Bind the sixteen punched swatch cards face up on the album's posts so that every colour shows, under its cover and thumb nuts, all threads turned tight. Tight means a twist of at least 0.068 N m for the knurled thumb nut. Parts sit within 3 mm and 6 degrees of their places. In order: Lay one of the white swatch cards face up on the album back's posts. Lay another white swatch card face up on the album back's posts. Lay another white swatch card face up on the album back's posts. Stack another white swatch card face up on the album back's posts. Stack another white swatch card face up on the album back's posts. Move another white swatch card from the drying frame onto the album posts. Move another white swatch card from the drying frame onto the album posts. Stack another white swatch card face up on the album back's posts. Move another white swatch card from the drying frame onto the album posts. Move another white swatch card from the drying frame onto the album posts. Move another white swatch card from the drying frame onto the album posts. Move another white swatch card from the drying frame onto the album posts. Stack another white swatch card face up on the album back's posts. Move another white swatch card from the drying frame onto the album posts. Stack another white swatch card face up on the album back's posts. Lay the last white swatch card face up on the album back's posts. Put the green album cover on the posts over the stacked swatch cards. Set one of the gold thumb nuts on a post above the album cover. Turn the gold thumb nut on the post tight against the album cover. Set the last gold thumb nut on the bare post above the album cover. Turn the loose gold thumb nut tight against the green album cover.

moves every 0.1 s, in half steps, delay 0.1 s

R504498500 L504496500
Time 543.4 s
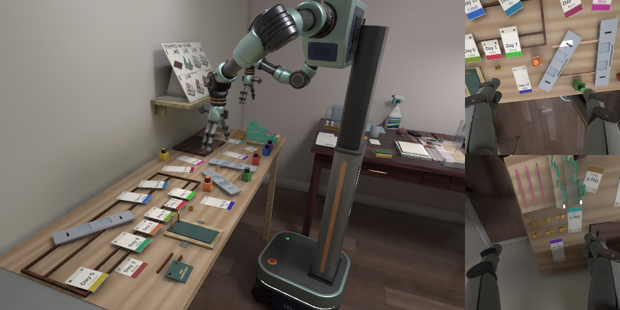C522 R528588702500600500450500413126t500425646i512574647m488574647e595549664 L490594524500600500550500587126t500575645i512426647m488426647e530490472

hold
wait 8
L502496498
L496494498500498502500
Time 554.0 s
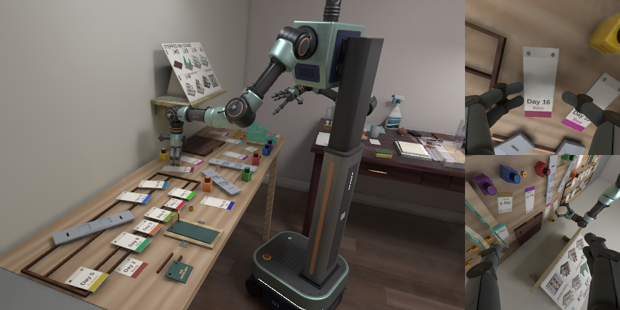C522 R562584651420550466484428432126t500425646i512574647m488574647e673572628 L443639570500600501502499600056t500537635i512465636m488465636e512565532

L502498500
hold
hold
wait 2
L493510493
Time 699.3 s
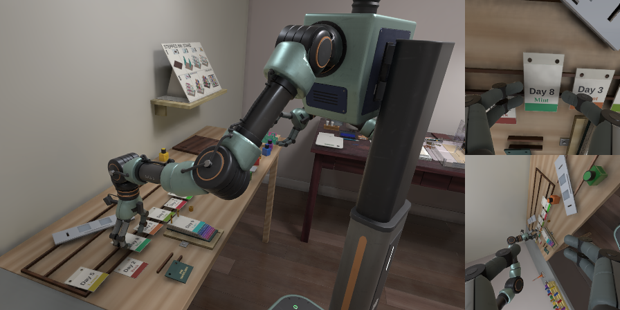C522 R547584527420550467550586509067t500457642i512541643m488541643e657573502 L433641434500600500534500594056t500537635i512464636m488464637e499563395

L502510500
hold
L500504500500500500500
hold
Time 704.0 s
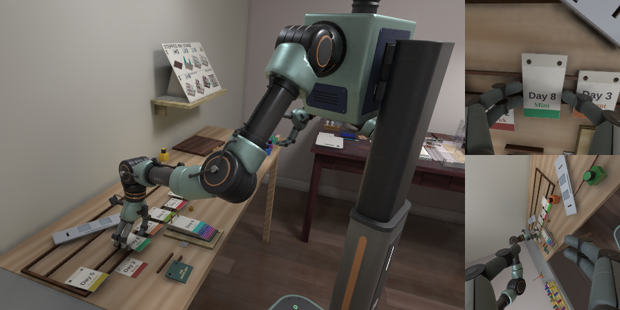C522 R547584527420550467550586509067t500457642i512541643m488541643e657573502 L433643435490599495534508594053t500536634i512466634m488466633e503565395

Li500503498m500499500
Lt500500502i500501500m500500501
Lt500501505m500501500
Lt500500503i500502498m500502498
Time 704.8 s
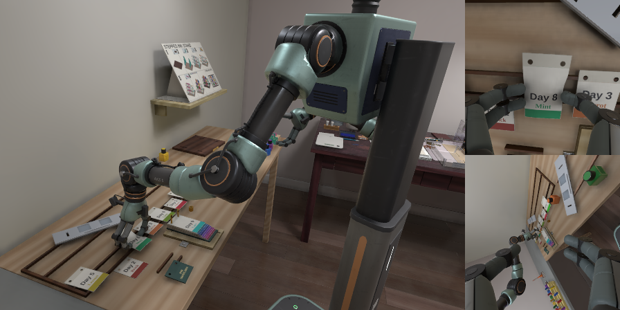C522 R547584527420550467550586509067t500457642i512541643m488541643e657573502 L433643435490599495534508594049t500535633i512469631m488469631e503565394

L502478500
L502466500
L502452500
L502440500
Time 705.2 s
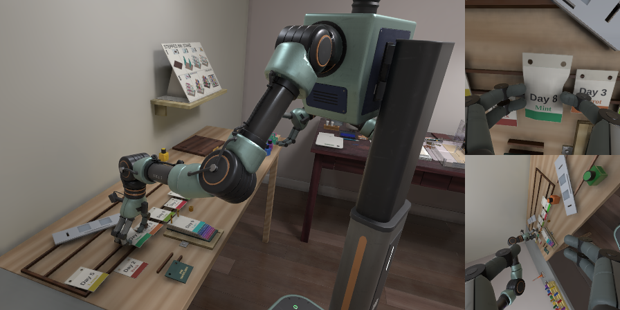C522 R547584527420550467550586509067t500457642i512541643m488541643e657573502 L433638435490599495534508594047t500534632i512470631m488470631e501563391

L502434500
L502438500
L502460500
L502484500
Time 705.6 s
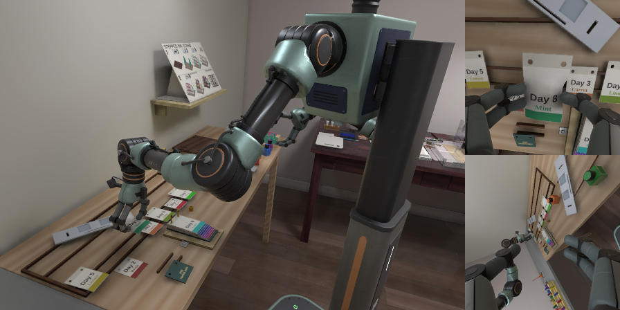C522 R547584527420550467550586509067t500457642i512541643m488541643e657573502 L433626435490599495535508594047t500534632i512470631m488470631e498557386

hold
hold
hold
L532496511500500498500
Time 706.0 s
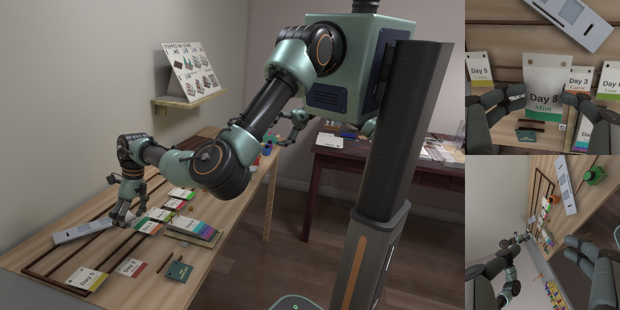C522 R547584527420550467550586509067t500457642i512541643m488541643e657573502 L433625435490599495534508594047t500534632i512470631m488470631e498557386

L563494524499500494500t500499499i500502499m500502499
L590494534499500494500
L604494540499500494500
L610492543499500494500
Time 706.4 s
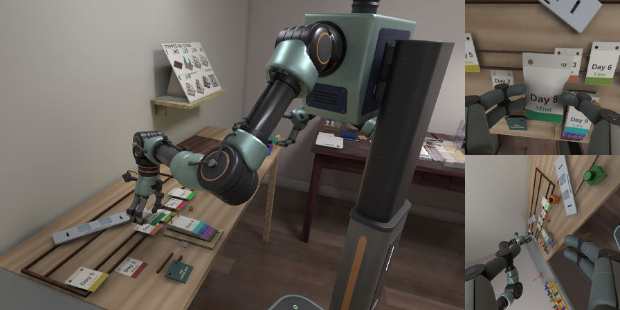C522 R547584527420550467550586509067t500457642i512541643m488541643e657573502 L449625441494600495535507593047t500534632i512470630m488470630e505561385

L610494543499500494500
L602504541499502494500
L593514536501502494500
L563526526
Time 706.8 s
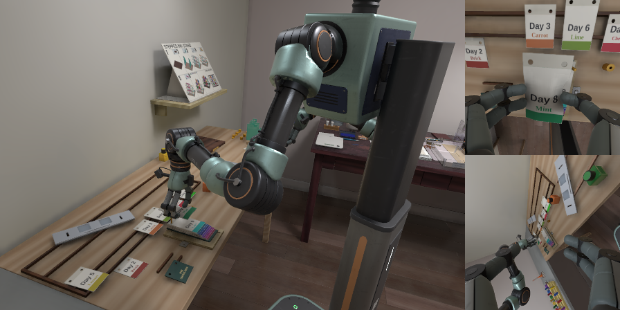C522 R547584527420550467550586509067t500457642i512541643m488541643e657573502 L470625450498600494536506593047t500534632i512470630m488470630e519570390

L537536514499500496500
L515526506
L504510501
L500500498
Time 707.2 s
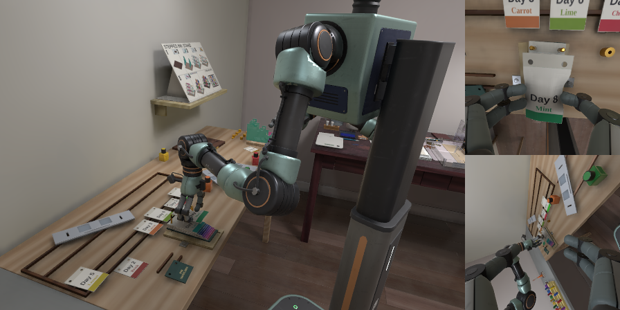C522 R547584527420550467550586509067t500457642i512541643m488541643e657573502 L475630452499600494536506593047t500534632i512470630m488470630e526573394

hold
hold
hold
hold
L486500504498500498500
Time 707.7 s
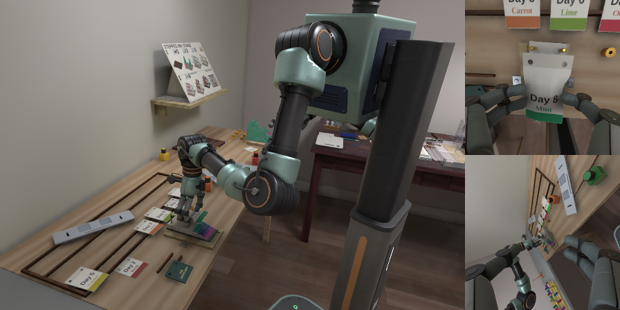C522 R547584527420550467550586509067t500457642i512541643m488541643e657573502 L475631452499600494536506593047t500534632i512470630m488470630e526573393

L475504508495500495500
L479508507
L490510504498500498500
L498506500498500498500
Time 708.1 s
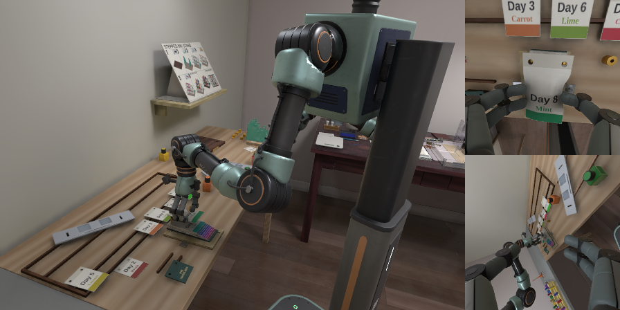C522 R546584527420550467550586509067t500457642i512541643m488541643e657573502 L471632453502600492536507593047t500534632i512470630m488470630e523574398

hold
L504498499500500498500
hold
L502498500500500498500
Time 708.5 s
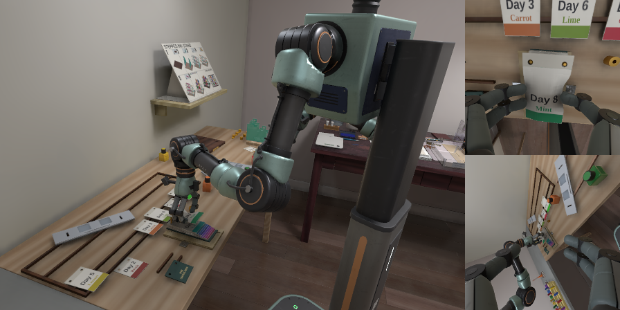C522 R547584527420550467550586509067t500457642i512541643m488541643e657573502 L471633453503600491536507593046t500534632i512470630m488470630e522575399

L502498498
hold
L500500498
L500502500
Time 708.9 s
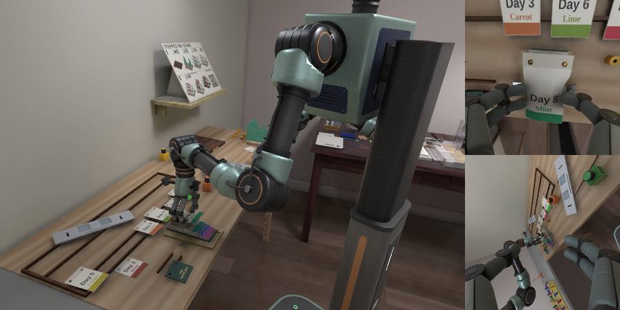C522 R547584527420550467550586509067t500457642i512541643m488541643e657573502 L471633453504599491536507593046t500534632i512470630m488470630e522575399

L500502500500500498500
L502500502
hold
hold
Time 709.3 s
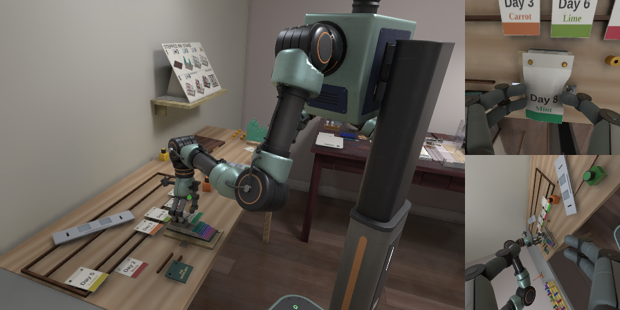C522 R547584527420550467550586509067t500457642i512541643m488541643e657573502 L471633453505599491536507593046t500534632i512470630m488470630e522575400

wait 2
L502506498503500506500
L504512499506500511500
L504514497
L500514498
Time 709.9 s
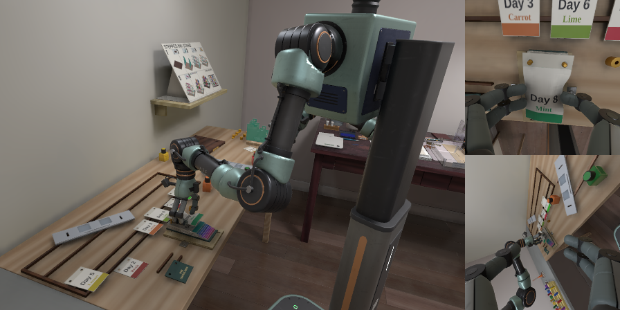C522 R547584527420550467550586509067t500457642i512541643m488541643e657573502 L471635453501600493536506593046t500534632i512470630m488470630e524575398

L500516498
L502514500
L502504500i500501500m500501500
L502494500502500502500t500501501i500499500m500499500
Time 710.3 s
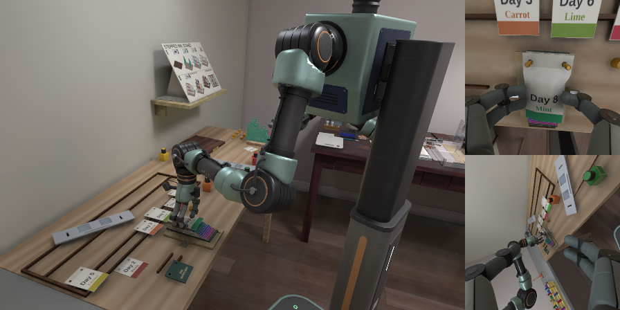C522 R547584527420550467550586509067t500457642i512541643m488541643e657573502 L471638453500600493536506593046t500533631i512470630m488470630e525575398

L502490500506500501500t500503503i500497501m500498501
L504488501508500501500t500504506i500496503m500496503
L504488501508500499500t500504506i500496505m500495505
L503488504506502501500t500505508i500491511m500495509
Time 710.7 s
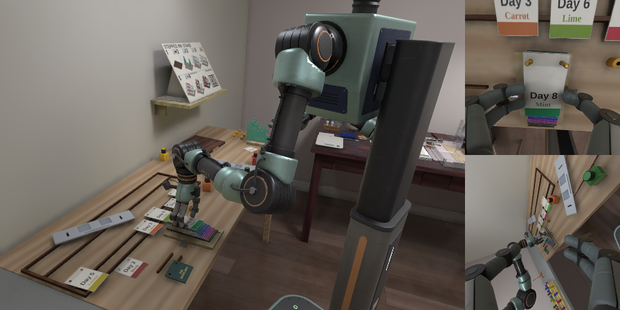C522 R547584527420550467550586509067t500457642i512541643m488541643e657573502 L471636453500600497536503593053t500538636i512467632m488467632e524573395

L502490502504500501500t500503505i500493510m500493510
L502494500502500500500t500502503
Li500499502m500497503
hold
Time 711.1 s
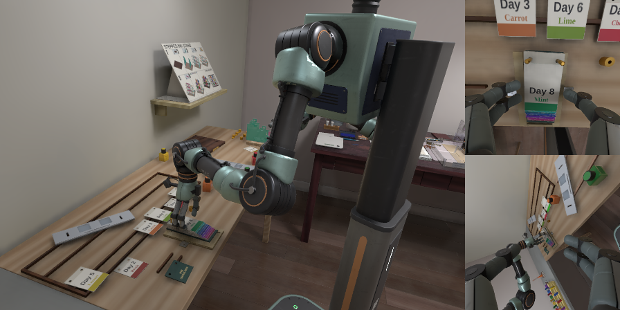C522 R547584527420550467550586509067t500457642i512541643m488541643e657573502 L472635453500600500536500593066t500542642i512459643m488459643e524573393

Lt500500499
hold
L502494502t500498497i500504494m500504494
L499470508t500496494i500503497m500503497
